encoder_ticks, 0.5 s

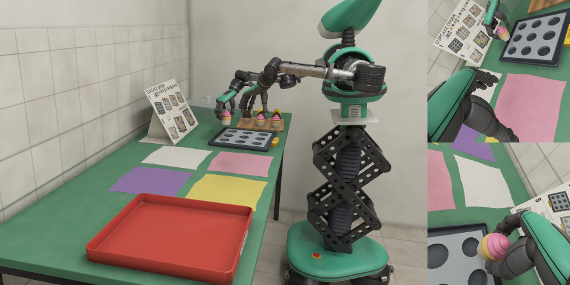R joints 71 14 -67 76 55 -63 12, 581 66 132, 0 0 -100, 73 69 0, 44, tips 15 16 124, 24 75 126, 7 74 126, -10 42 59, -22 41 54. L joints 83 101 -74 116 114 -62 -35, 396 371 233, -1 1 -100, -70 72 1, 96, tips 15 12 123, 21 -106 124, 4 -106 125, -13 -107 122, -28 -104 102. Torso joints 278. Base. Camera 241 1885 585, 20 -93 -30, -98 -22 2
2852,2210,1289,2911,2676,1330,2187,44,15,16,124,24,75,126,7,74,126,-10,42,59,-22,41,54,2990,3195,1210,3367,3343,1346,1650,96,15,12,123,21,-106,124,4,-106,125,-13,-107,122,-28,-104,102,278,0,0,2048

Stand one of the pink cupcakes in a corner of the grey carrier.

2808,2144,1260,2808,2631,1414,2173,28,15,21,124,24,72,125,7,70,125,-10,41,59,-21,41,54,2990,3196,1210,3366,3344,1346,1649,96,15,12,123,21,-106,124,4,-106,125,-13,-107,122,-28,-104,102,277,0,0,2048
